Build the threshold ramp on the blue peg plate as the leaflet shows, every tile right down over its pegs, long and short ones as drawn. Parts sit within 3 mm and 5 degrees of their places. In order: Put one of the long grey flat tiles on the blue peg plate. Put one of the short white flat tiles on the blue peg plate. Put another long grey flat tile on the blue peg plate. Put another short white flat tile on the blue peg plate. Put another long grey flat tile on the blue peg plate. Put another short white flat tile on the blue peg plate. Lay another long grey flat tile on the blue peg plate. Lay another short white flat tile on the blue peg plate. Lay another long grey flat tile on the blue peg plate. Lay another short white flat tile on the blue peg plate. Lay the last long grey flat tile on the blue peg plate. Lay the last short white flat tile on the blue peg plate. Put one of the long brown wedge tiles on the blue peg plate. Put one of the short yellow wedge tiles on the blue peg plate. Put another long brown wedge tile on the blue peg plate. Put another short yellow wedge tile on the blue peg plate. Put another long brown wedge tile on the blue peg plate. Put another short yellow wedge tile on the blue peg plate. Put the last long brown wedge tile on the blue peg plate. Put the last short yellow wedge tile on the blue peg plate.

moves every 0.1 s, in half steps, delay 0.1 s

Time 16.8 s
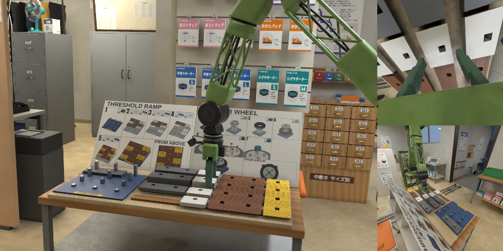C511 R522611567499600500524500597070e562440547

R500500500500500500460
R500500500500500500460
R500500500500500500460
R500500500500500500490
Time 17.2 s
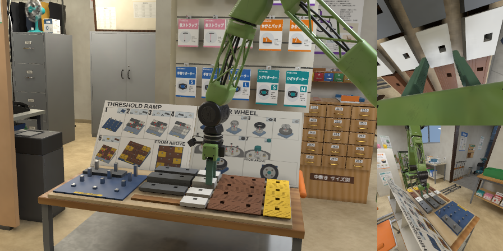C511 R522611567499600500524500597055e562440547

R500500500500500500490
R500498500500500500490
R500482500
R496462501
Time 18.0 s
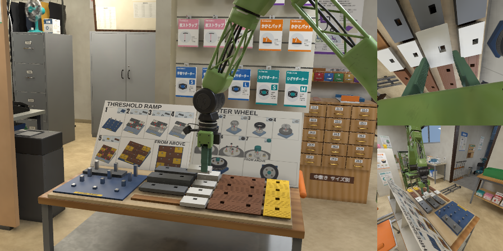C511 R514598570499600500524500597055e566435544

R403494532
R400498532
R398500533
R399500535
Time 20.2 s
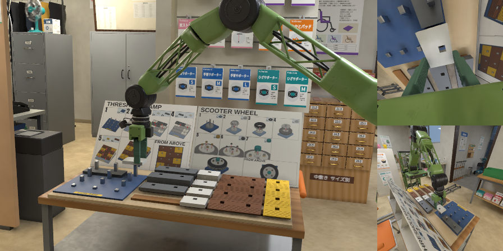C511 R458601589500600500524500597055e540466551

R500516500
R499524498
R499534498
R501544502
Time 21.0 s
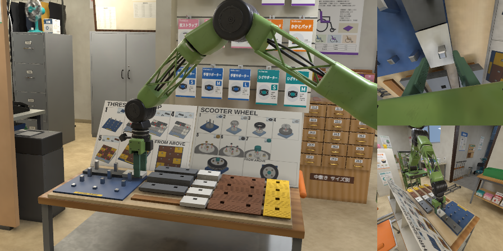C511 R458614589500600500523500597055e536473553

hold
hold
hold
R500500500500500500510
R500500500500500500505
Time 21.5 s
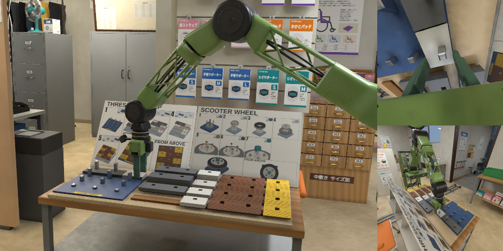C511 R458614589500600500523500597055e536473553

hold
hold
hold
hold
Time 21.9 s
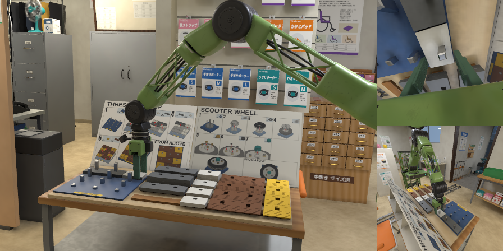C511 R458614589500600500523500597060e536473553

R500490500
R500474500
R500452500
R503438500
R518438493500500500510
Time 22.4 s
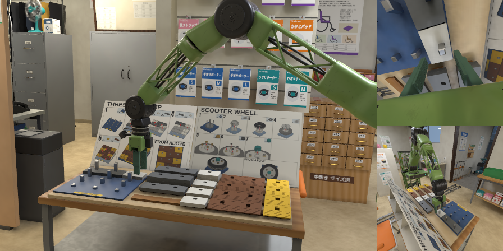C511 R458606589500600500523500597060e539468551

R542456482
R564476471
R582490465
R590500461
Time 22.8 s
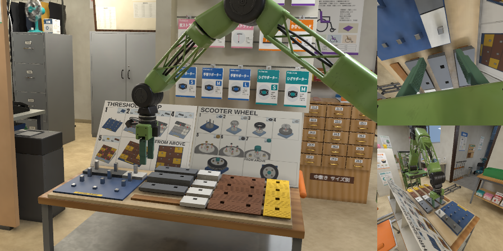C511 R469598584499600500523500597070e548455548

R587508461
R569518471
R542528482
R518532491
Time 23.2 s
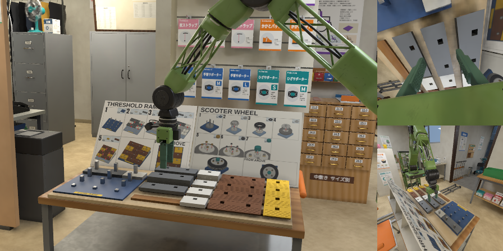C511 R485601577499600500523500597070e553449546

R507522497
R500510500
R498504501
R500502500
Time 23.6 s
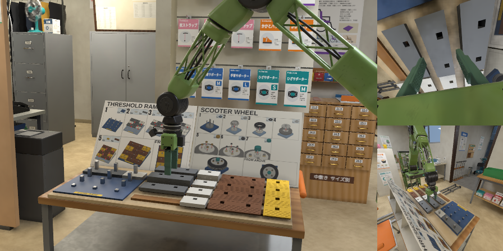C511 R487605576500600500523500597070e551450546

hold
hold
hold
R500508500500498500500
R499518498
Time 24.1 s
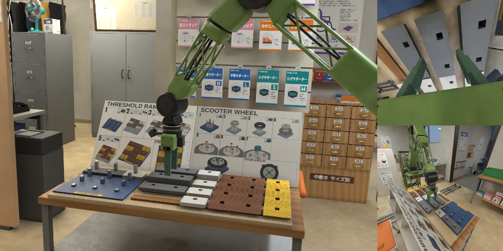C511 R487606576500600500523500597070e551451546

R499524498
R500522500
R501516502
R500508500
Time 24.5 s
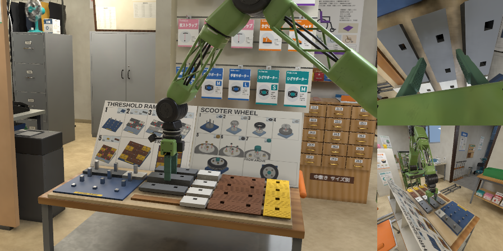C511 R487610576500600500523500597070e549454547

hold
R500500500500500497460
R500500500499500498460
R500500500500500500460
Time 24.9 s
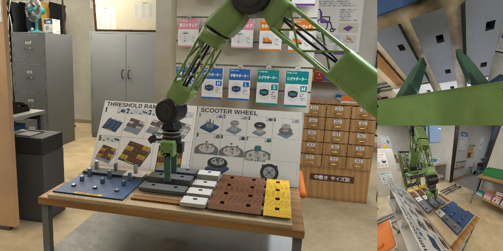C511 R487611576501600500523500597061e549454547

R501500502500500500460
R500500500500500500490
R500500500500500500490
R499498498500500500490
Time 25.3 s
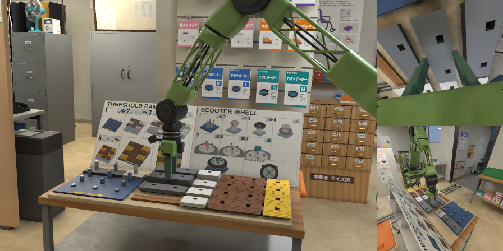C511 R487611576500600500523500597055e549454547

R499482498
R497464500
R482450499
R462446497
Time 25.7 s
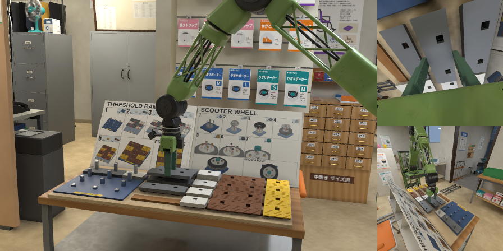C511 R485604576500600500523500597055e551451546

R437456492
R416472491
R404490490
R402496489
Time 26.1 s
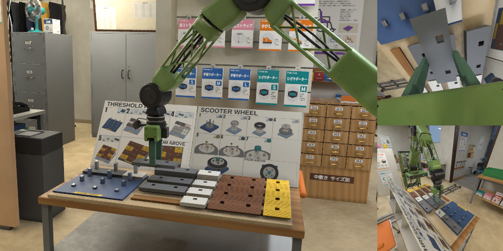C511 R468597574501600500523500597055e546455542

R400500491
R400502491
R402502489
R402500489
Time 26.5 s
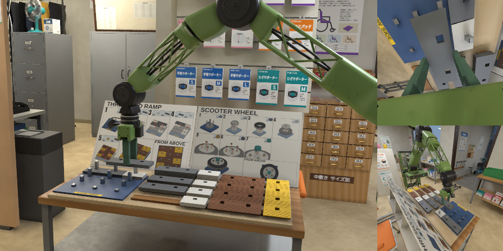C511 R446597572501600500523500597055e535468540

R399502489
R402504489
R408516491
R421526491
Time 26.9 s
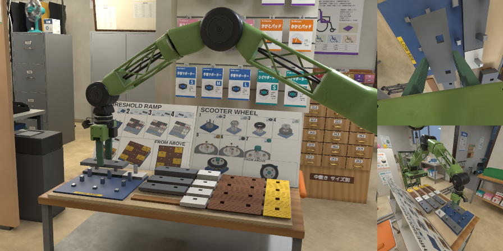C511 R424598569501600500523500597055e523486538

R448536493
R476534499
R493524501
R498516501
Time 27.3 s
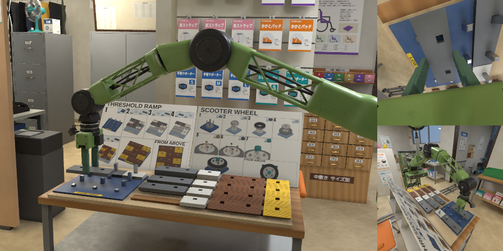C511 R417605569501600500523500597055e518497538

hold
hold
hold
R500500500
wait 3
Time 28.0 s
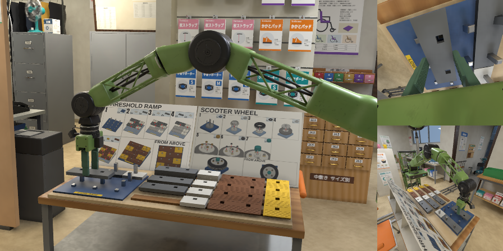C511 R417606569500600500523500597055e518497538

R500506500
R501512502
R501514502
R500514500
R500520500
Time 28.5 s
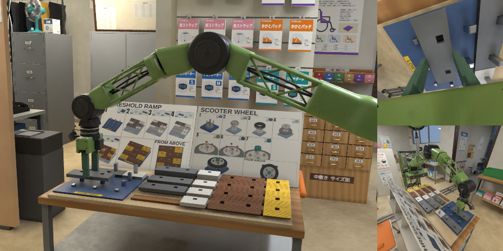C511 R417609569500600500523500597055e517499538

R498526501
R500522500
R500516500
R500508500
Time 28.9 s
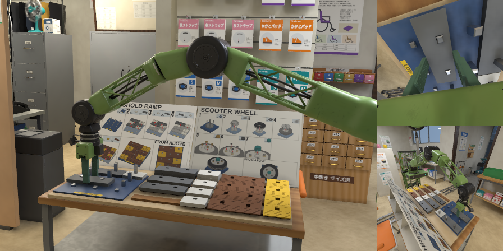C511 R417613569500600500523500597055e516501538

hold
hold
hold
R500502500500500500510
R500502500500500500505
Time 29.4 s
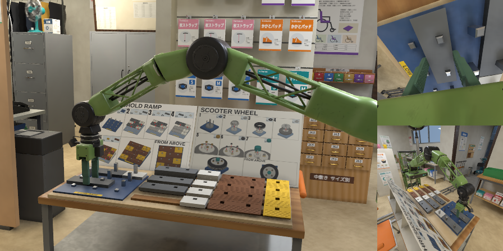C511 R417614569500600500523500597055e516501538

hold
hold
R500496500
R500480500
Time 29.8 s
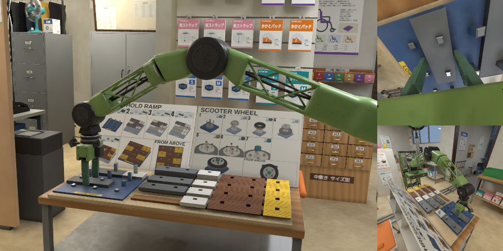C511 R417614569500600500523500597060e516501538

R503462497
R519454492
R539458484500500500510
R567472472
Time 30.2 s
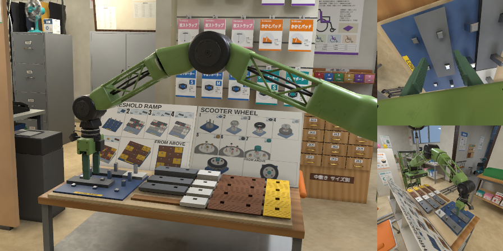C511 R420607568500600500523500597060e520491537

R587490461
R597496458
R599498457
R599500457
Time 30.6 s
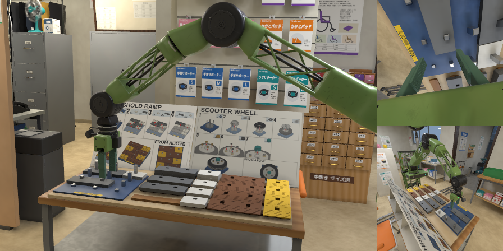C511 R439604559500600500523500597070e530471532

R599500457
R600500455
R599498457
R599498457
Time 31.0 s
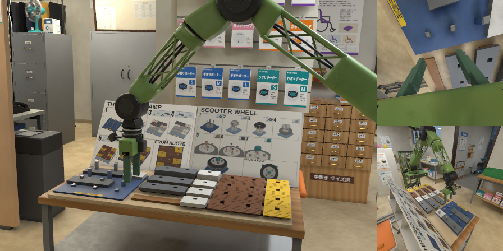C511 R461604550500600500523500597070e540456527

R599500457
R599500457
R599500457
R599500457
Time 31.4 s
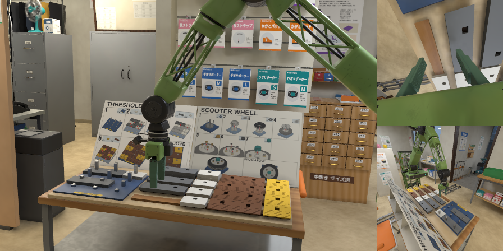C511 R483604540500600500523500597070e548445523

R597500458500500500500
R596500459
R591500460
R569510471
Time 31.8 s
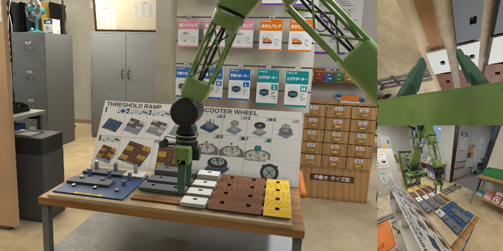C511 R505604530499600500523500597070e556436518

R543518481
R521520491
R506514498
R500508500
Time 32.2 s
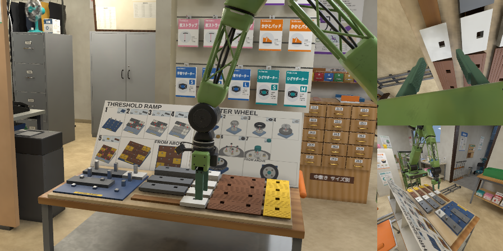C511 R513608527499600500523500597070e555437517

hold
hold
hold
hold
R498510501
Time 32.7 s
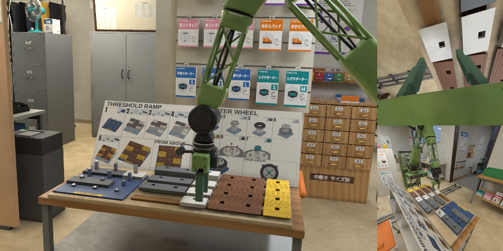C511 R513608527500600500523500597070e554437517

R497518500500502500500
R497524500
R500522500
R500514500
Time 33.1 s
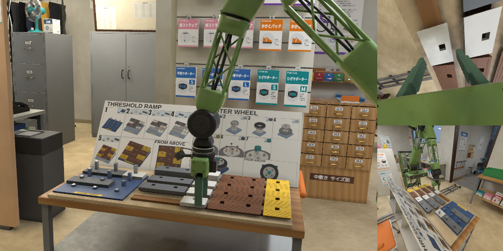C511 R513613527500600500524500597070e551441518

R500506500
hold
R500500500500500500460
R502498499500500500460
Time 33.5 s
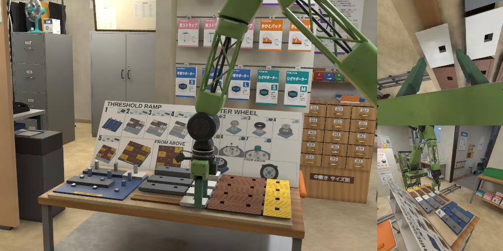C511 R513614527500600500524500597068e550441518

R500500500500500500460
R500502500500500500460
R500502500500500500490
R500500500502500499490
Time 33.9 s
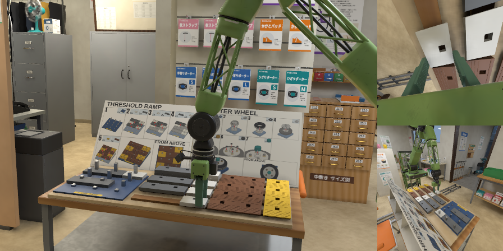C511 R513614527500600500524500597055e551441518

R500490500502500499490
R500472500
R491456505
R473452514
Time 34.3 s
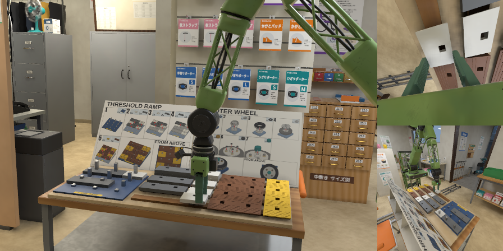C511 R512608527500600501524499597055e554437517

R449464529
R424482543
R409496550
R405500554
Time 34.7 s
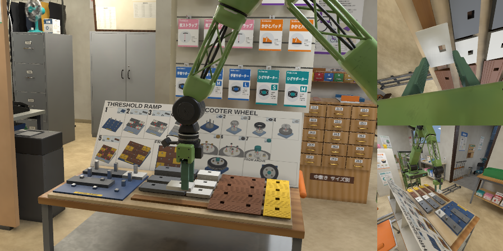C511 R497603536501600500524499597055e553440521

R406500552
R406500552
R405502554
R403502552
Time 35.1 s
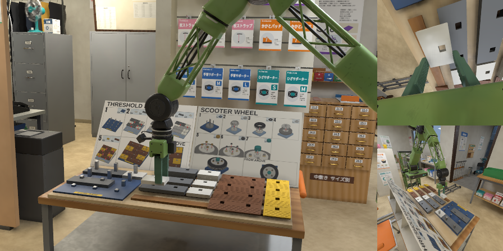C511 R476603548501600500524499597055e545450527

R405502551
R408500551
R421504545
R441510532
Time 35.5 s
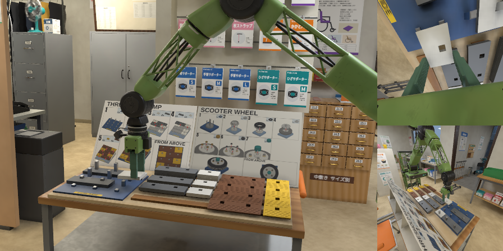C511 R456603558501600500524499597055e537462533

R465512518
R485514507
R497510503
hold
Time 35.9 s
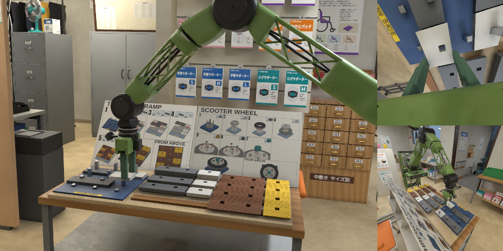C511 R451606561500600501524499597055e534466534

R502500499
hold
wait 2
R500504500498500501500
R502510499
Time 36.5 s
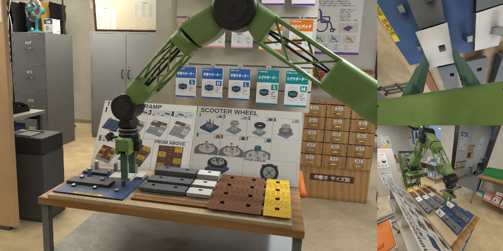C511 R451606561500600501524499597055e534466534

R502514499
R499514498
R500520500
R500526500
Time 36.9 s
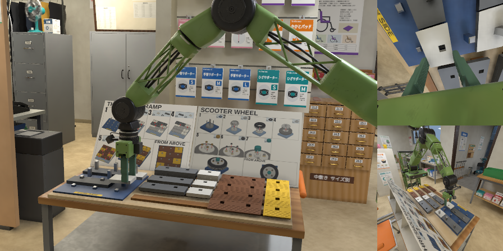C511 R451609561500600500524500597055e533468535

R500524500
R502518499
hold
hold
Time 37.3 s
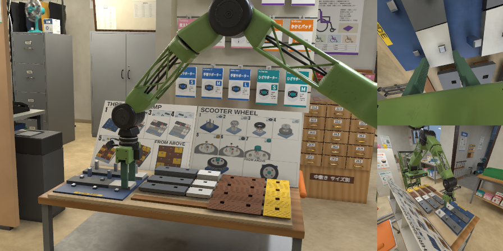C511 R451614561499600500524500597055e531470535

hold
R500502500499500498510
R500502500499500498505
hold
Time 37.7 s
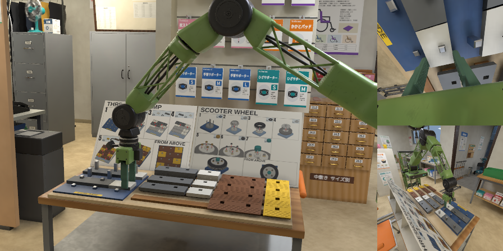C511 R451614561499600500524500597062e531471535

hold
R500488500
R500470500
R509458498
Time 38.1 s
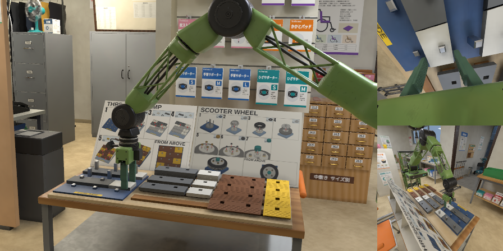C511 R451612561500600500524500597060e532469535

R523458497
R546468494500500500510
R575482488
R596496482
